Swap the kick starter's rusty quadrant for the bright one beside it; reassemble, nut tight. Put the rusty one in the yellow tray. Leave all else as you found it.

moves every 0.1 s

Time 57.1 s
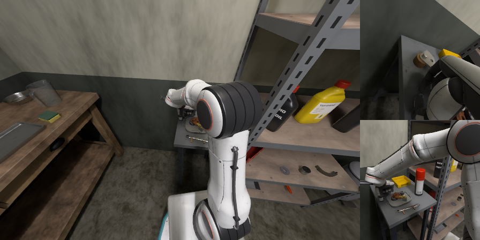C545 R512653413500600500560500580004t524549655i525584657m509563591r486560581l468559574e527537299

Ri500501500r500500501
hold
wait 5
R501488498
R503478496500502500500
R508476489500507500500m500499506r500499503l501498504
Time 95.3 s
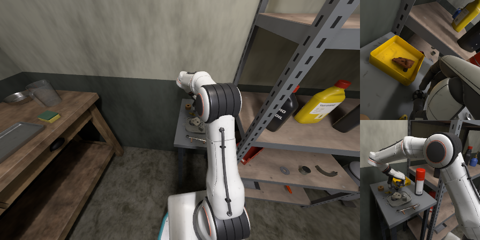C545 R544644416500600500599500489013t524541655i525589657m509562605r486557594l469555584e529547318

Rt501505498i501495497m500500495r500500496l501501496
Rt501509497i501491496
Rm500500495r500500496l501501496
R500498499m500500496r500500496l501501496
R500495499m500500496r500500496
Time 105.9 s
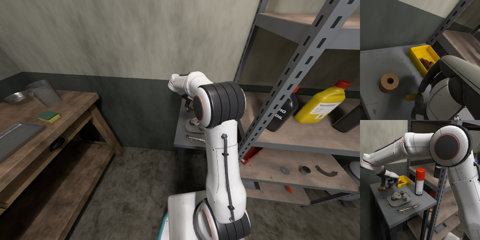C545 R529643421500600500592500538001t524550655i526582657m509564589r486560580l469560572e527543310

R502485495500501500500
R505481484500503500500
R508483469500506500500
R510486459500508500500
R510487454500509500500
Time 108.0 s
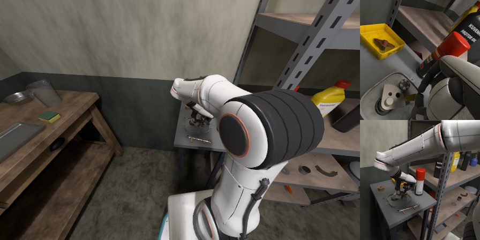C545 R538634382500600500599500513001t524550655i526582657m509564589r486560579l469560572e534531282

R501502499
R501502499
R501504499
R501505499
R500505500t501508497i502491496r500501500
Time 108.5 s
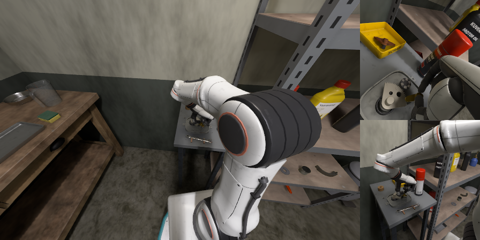C545 R538637382500600500599500513001t524550655i526581657m509564589r486560579l469560572e534532282

R500504500
R501504499t501506498i501494497
R501504499t501505498i501496497
R501505499m500499502r500500501l501499501
R500504499r500500502l501499502
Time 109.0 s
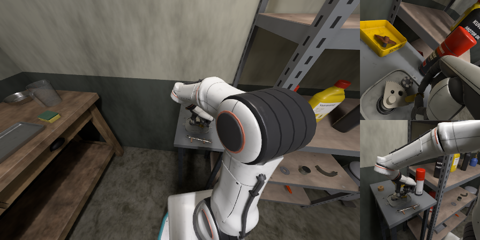C545 R538639382500600500599500513001t525549655i526581657m509564589r486561580l469560573e534532284

R501503499i500496498m500499502
R501502500m500500501
R501502500r500500499l501500500
Rt500506497m500501499
R501499499t500507497i501495498l500500499
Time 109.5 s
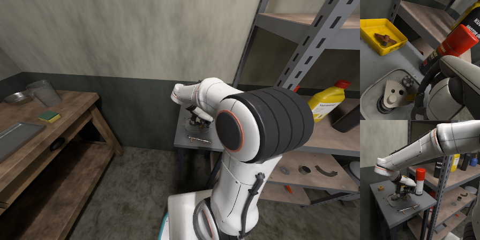C545 R538641382500600500599500513001t525549655i526581657m509563591r486560581l469559574e533532284

Rm500501498r499501498l500500499
Rt501507497i501494497
R500500500
Rl500500499
hold
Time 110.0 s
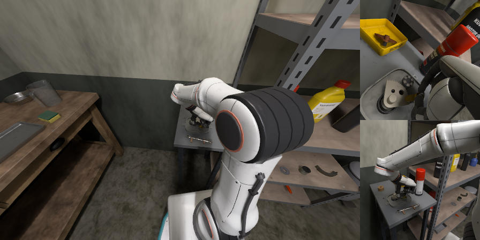C545 R538640382500600500599500513002t524550655i526581657m509564589r485561580l468559572e533532284

Rt501505498i501496498
Rt500501500i500499500l500500501
Rt500499500i500501500
Rt500498500i500502500
Rt500497500i500503500l501500500
Ri499504500m500499505r500499502l502498503
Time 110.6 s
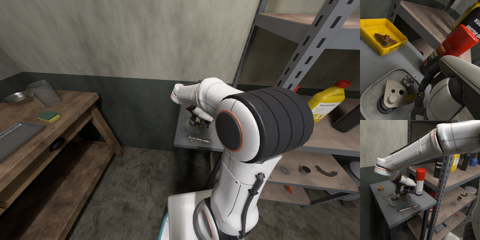C545 R538641382500600500599500513004t524548655i526583657m509564589r485561580l468559573e533532284

Rt500499500m500498510r501497508l501499503
Rm500497511r500498506l501498508
R501496499t500501500r501496506l501499505
R501486499t500501499m499499505r500497505
R499479502500498500500r500498505l501500502
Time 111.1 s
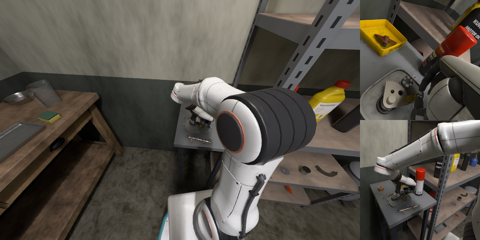C545 R538638382500600500599500513005t524547655i525586657m509561601r486556588l469557580e534532283

R493481508500493500500m500500503l500500502
R487490514500488500500m500501503r500501502l500500502
R484500519500484500500r500501502l500500502
R482507520500483500500r500501502
R482509521501483500500l501499502
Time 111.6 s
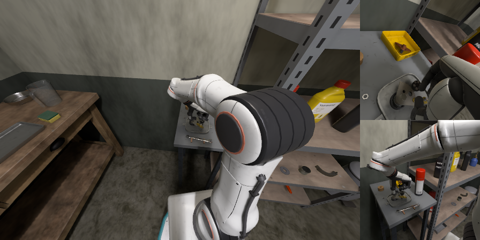C545 R531635390501600499594500535004t524548654i525586657m509561605r486557593l469557583e533532284

R482508521501483501500i500498499
R482509520501483501500t501502499i501496498m500501499r500500499l501499500
R482508520501482501500t501500500i500499499m500501501r500500501l500500501
R482509520501482500500t500500501
R483508520501483501500t500499501m500500501r500500501l500500501
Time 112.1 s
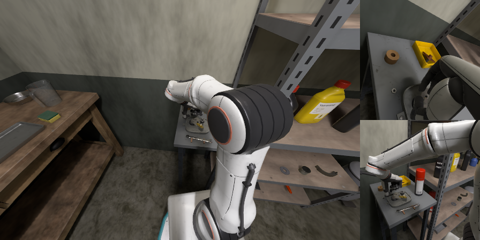C545 R521640402501600499577500563004t525548654i525585656m509562605r486557594l470556585e531533289

R483508519501483501500t500502499i501497499m500500499r500500499l501500499
R485507518502485501500t500501499i500500501m499500500r500500499l501500500
R488505513502489501500t500503499i500498499m500500499r500501498l500500499
R493504508501493501500t499500501i499501501m500500501r500501500l500500501
R497501503501496501500t500500501
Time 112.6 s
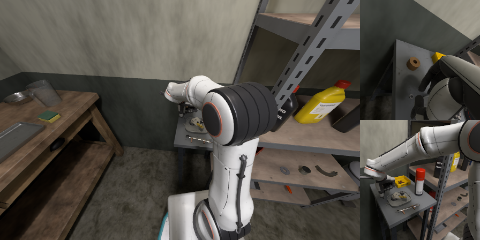C545 R513643410501600499560500580001t525550654i525584656m509562605r486557593l470556584e529535293

Ri500500501r500500501
hold
hold
R500505502500497500500
R499510504500494500500
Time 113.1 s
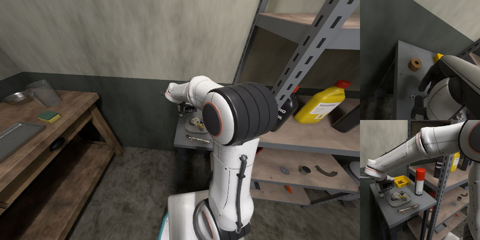C545 R513644411500600500557500582002t525550655i525584657m509562605r486557594l470556585e529535294

R500515503500495500500
R500516501
R500514500501499501500
R501508500
R502503499
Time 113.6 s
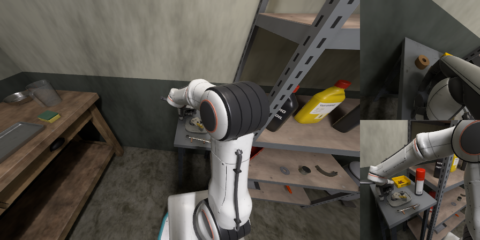C545 R513652412500600500553500585002t525550655i525584657m509562605r486557594l470556585e529536297

hold
hold
R500499499t500503500i500497500
Rt500505500i501494500
hold
Rt500504500i501494500
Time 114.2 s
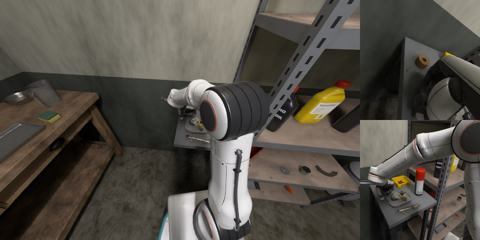C545 R513652412500600500553500585000t525553655i526581658m509562605r486557594l470556585e529536297

Rt500500499i500498498l500500499
R501500499t500503497i500495496m500500497r500500497l500500497
Rt501507496i501493495m500499495r500500496l501500496
Rt501508496i501493496r500500496l501501496
Rt501509496m500500495r500500496l501501496
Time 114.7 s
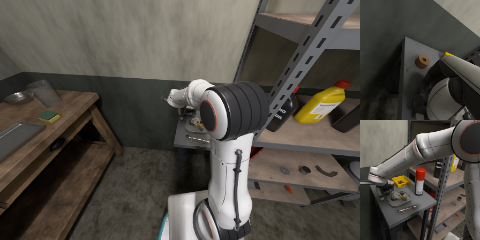C545 R513652412500600500553500585000t524552655i526579656m509561601r486557590l470556581e529536297

R501496499m500500495r500500496l501501496
R501492499r500500496
R500488499m500500496r500501496l500501497
R500486499m500500496r499501496l500501497
R501485499
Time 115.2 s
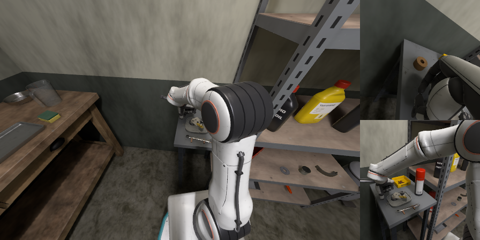C545 R512648412500600500553500585000t524552655i526580657m509561594r486558584l470558576e529535295

R501487499m500501496r499501496l500501497
hold
hold
R501499499i501493497m500502498r500502499l500501499
hold
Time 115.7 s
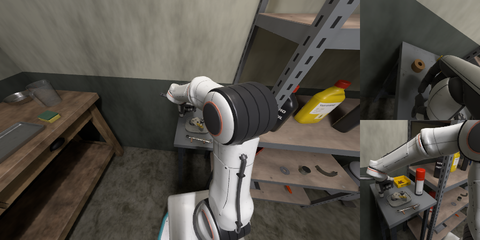C545 R513645412500600500553500585000t524552655i526580657m509563590r486559580l469559573e530535293

hold
Rr500502499
R501494498
R503486496
R510481488
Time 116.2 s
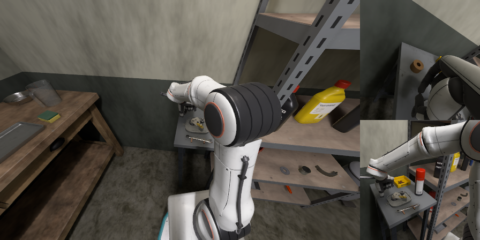C545 R513643412500600500553500585000t524552655i526580657m509564589r486561579l469560572e530534292

R520483476
R527485468
R530487464
R531487463
R531487463499500499500
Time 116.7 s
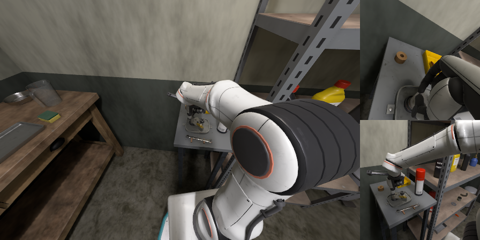C545 R527634395499600501553500585000t524552655i526580657m509564589r486561579l469560572e538530272

R529490465
R525496470
R517503480
R508510491
R502511498
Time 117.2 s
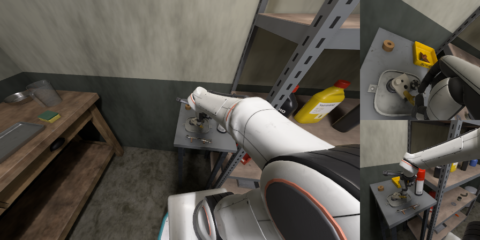C545 R537634383500600501553500585000t524552655i526580657m509564589r486561579l469560572e540530257

R500506500500500499500
R500501500
hold
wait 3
R500500500
hold
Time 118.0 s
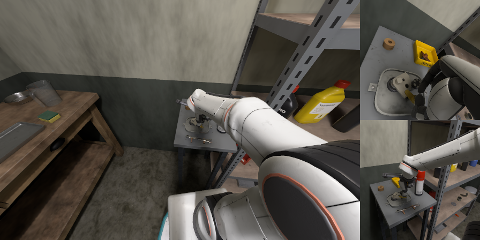C545 R537635383501600501553499585000t524552655i526580657m509564589r486561579l469560572e540530258

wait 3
R500501499
R500502499500500501500
hold
R501501499
R501502499
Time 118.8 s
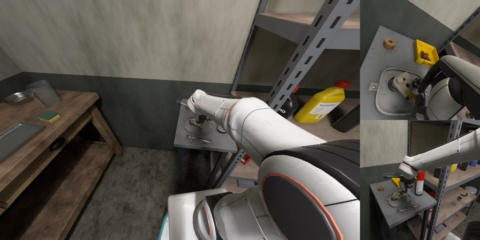C545 R537636382500600501553500585000t524552655i526580657m509564589r486561579l469560572e540530258

R501503500
R500503500
R500502500
hold
R501501500
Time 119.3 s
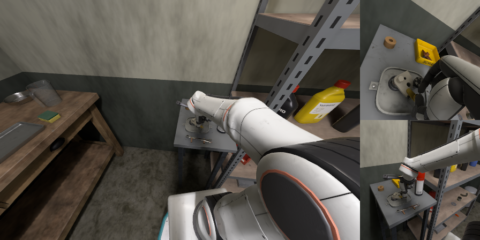C545 R537638383500600500553500585000t524552655i526580657m509564589r486561579l469560572e540530259

hold
R500502499
R500502499
hold
hold
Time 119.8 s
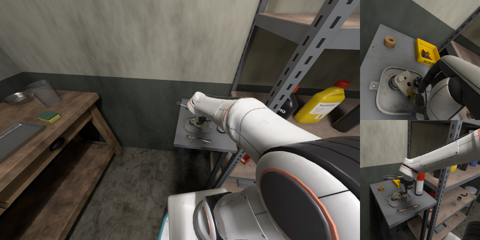C545 R537638383500600501553500585000t524552655i526580657m509564589r486561579l469560572e540530259

R501501500500509500500
R501501500499521500500
R500502500499534500500
R501502500499544500500
R501502499499548500500
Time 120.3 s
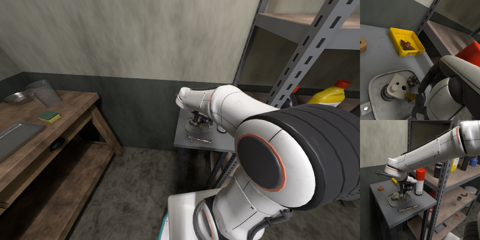C545 R537638383500600501590500543000t524552655i526580657m509564589r486561579l469560572e538530271

R501502499499549500500
R501503499499550501500
R501503499499549501500
R500503498498549501500
R500503498498549501500
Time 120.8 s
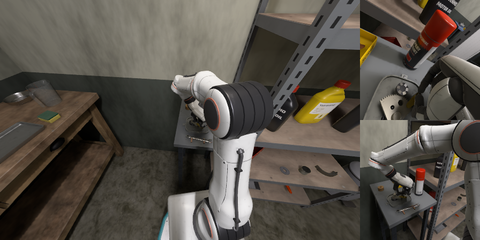C545 R538638382500600501588500453000t524552655i526580657m509564589r486561579l469560572e531536297

R500503498499550501500
R500503498499547501500t501506497i501494497
R500503498499532501500t500502499i500498499
R501502498499514501500t500499500i500501500
R500501498499498501500i500502500
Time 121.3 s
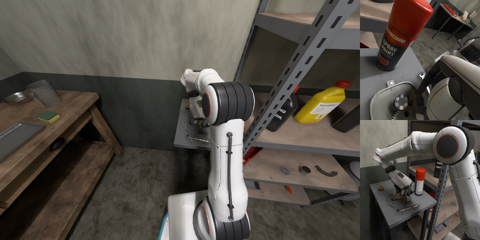C545 R538639382500600500549500413000t524551655i526580657m509564589r486561579l469560572e532543311

R500501499500486500500t500498500i499503500
R500500499501468500500t500497500i500503500
R501499500501454500500i500502500
R500497500501447499500i500502500m500500501r500500501l500500501
R500497500501447499500t500501500m500499507r500500504l500500504
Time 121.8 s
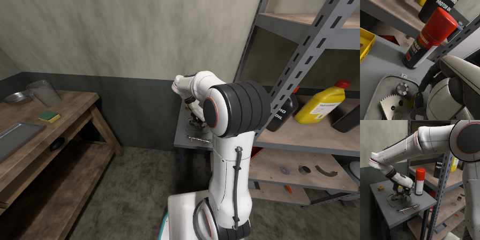C545 R538639382499600500595500469004t524549654i526584657m509564590r486561580l468560573e531536299

R500498500501447499500t500501500m500497511r500497508l501497507
R500498500501447499500m500498511r500498505l502495506
R499498499501447500500m500500504r500497508l501497506
R500497499501449500500m500500503r500498506l501499505
R501497499502455500500m499500503r500499506
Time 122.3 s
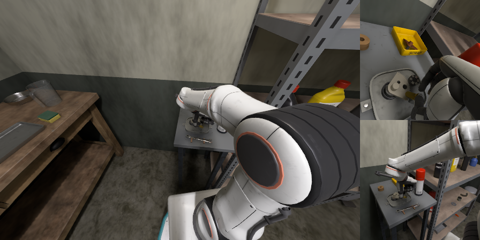C545 R537639383500600498579501561002t524550654i525585657m509562601r486557591l470556583e537530272

R500498499502460500500m499500503l501500503
R500498500502465500500m500500503
R501498500502479500500m500500503l500500501
hold
hold
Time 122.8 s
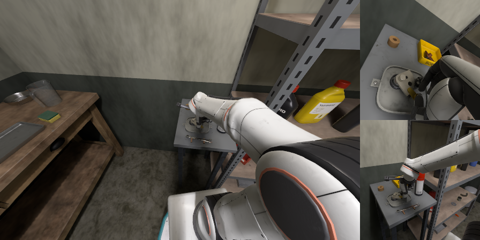C545 R537639383500600500548500588002t524550654i525585657m509561605r486558593l470555585e540530259

hold
R500499499500497501500t500503500i500496499
R500499499500493501500t500505500i501494499
R501499500500496500500
R501499500500501500500t500503500i501495500
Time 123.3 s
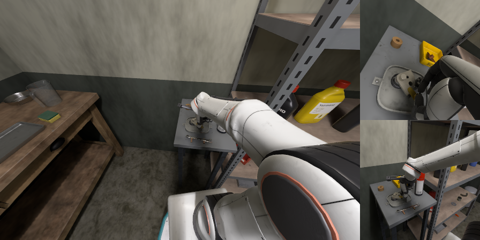C545 R537639383500600500543500590000t525552655i526580657m509561606r486558593l470555585e540530258

R501499500501504500500t500499499i499500500
R501500500501507500500t500502498i500498498m500501499r500500499l501500499
R500500499500519500500t501506497i501495497m500500496r500500496l501500496
R500500500499532500500t501508497i501493497m500499495
R500500500499540500500t501507497m500500495r500500496l501501496
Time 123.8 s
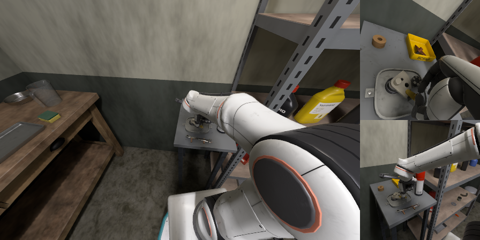C545 R537638383500600500573500569000t524552655i526580657m509561601r486557590l470556581e540530263

R500501500499543500500t501508496i501492496m500500495r500500496l501501496
R501501500499546500500m500500495r500500496
R501502499499547500500m500500496r499501496l500501497
R501502499499546501500m500500496r499501496l500501497
R501502499498546501500m500500496r499501496l500501497
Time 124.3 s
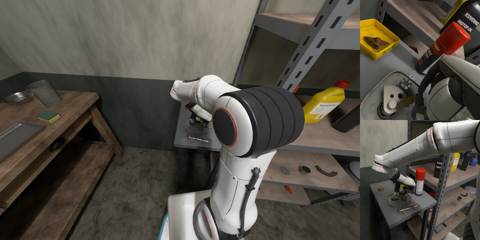C545 R538638382500600501599501490000t524552655i526580657m509562594r486558584l470558576e533532287

R501502499498547501500m500500496r500501496l500501497
R500502498499546501500
R501502498499546501500m500501497r500502498l500501498
R501502498499546501500
R500502498499536501500t500504498i500497498m500501500r500501500
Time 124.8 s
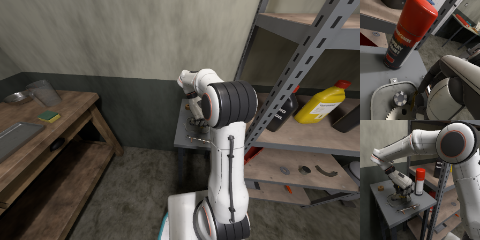C545 R538638382501600501557501418000t524552655i526580656m509562590r486560580l469559573e531541308

R500502498499520501500t500500501i500501500m500499502r500499501l500499501
R501502499499504501500t500499500
R501501499499491501500t500498500i499502500
R500500499500477500500t500497500i499503500
R500500499501464500500
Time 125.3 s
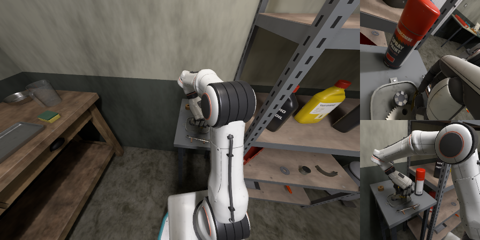C545 R538639382500600500568500427001t524549655i526582656m509561592r486559581l469558574e531541309

R500498499501456500500i500502500m500500501r500500501l501500501
R500497500501453500500t501500500m500500507r500499506l501499505
R500498500501453499500t500501500m500500509r500499505l501499504
R500498500501454499500t500501500m500500509
R500498500501454499500m500501506r500500503l501498504
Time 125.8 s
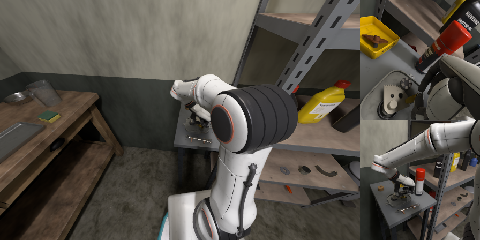C545 R538639383500600499600500506002t524549655i526584656m509561601r486558586l469557578e532533288

R500498500501454500500m500500503l501498504
R500498499501454500500m500501503r500500503l501498504
R500497499502454500500r500500503l500500503
R500497499502457500500r500500503
R501498499502463500500r500500503l500501502
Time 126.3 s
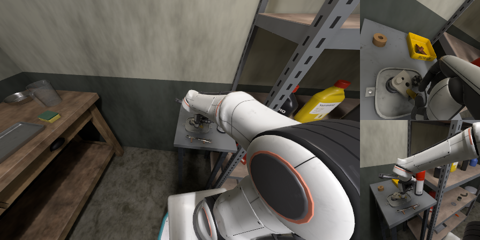C545 R537639383500600499562501578002t524549655i526584656m509562605r486557592l469555584e539530265

R500499499502468501500t500501500i500499500r500500503
R501498500502478501500t500505500i500495501
hold
R501499500501500500500t500505500i500495500
R500499500500502500500t500499499i501494499
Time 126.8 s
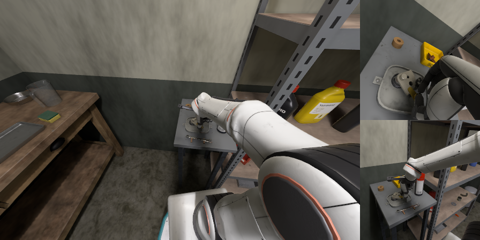C545 R537639382500600500541500591000t524553656i526580658m509562605r486557594l469556584e540530258

R500500500500504500500t501502498i501497498r500500499
R501500500500506500500t501505497i501494496m500500497r499500496l501500497
R500500499500515501500t501509496i501492495m500499495l501501496
R500500499500529501500r500500496
R500500499500538500500t501508496m500500495r500500496l501501496
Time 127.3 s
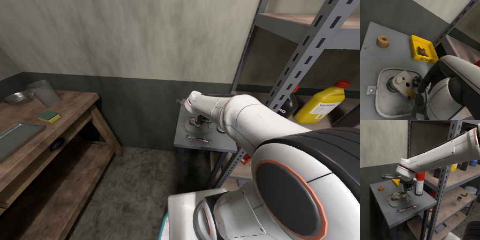C545 R537639383499600501568500573000t524552655i526580657m509561600r486557590l470556581e540530262

R501501499499543500500m500500495r500500496
R501501499499546500500r500501496l501501497
R501501499499546500500m500500496r500501496l500501497
R500501499498547500500m500500496r500501496l500501497
R500501499498547501500
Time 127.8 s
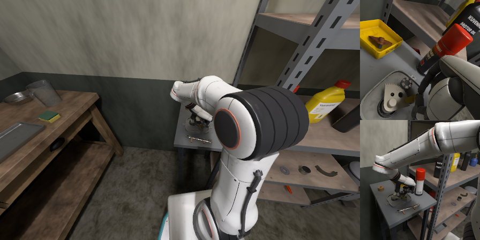C545 R538639382500600501600500496000t524552655i526580657m510562593r486558583l470558575e533532285

R501502498499546501500m500501496r500501496l500501497
R501502498499547501500
R500502498498547501500
R500502498498546501500m500502498r499502499l500501499
R500502498499540501500t501505498i501495498m500501499r499501499
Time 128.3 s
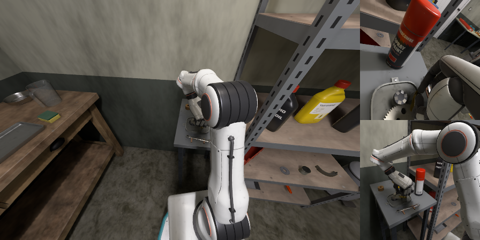C545 R538639382500600500561500421000t524552655i526579657m510564589r486560580l469559573e531540307

R500502498499525501500t500501500i500499500m500500501r500500501l500500501
Rt500499500i500501500r501499501l500499501
R500501498500495501500t500498500i500502500m500499501
R500500499500481501500t500497500i500503500
R500500499500463500500t500497500i499503500
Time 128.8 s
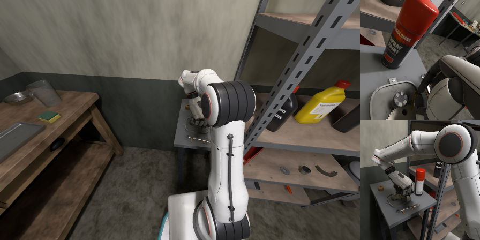C545 R538639382499600500565500424002t524549655i526582657m510563590r487559581l468559573e531542309

R501499500501451499500i499503500m500499502r500500501l501500501
R500498500501447499500t500501500m500499508r499500505l500499502
R500497500501447500500t500501500m499498510r499499505l502496505
R500498500501446500500m499500509l500498504
R500498499501447499500i500500499m500500503r500499507
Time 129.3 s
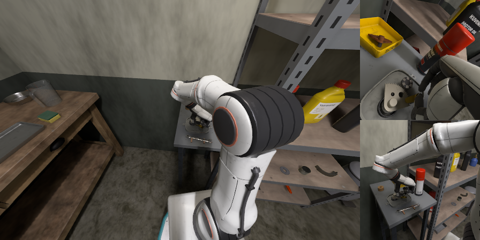C545 R538639383499600499599501514002t524549655i525585657m509561601r486558586l469556578e533532287

R500498499502447499500m500500503r500499507l500500502
R500497499502450500500m500500503l501500502
R500497499502456500500r500500503l501500502
R500498499502460500500m500501503l501500502
R500499500501469500500l500500502
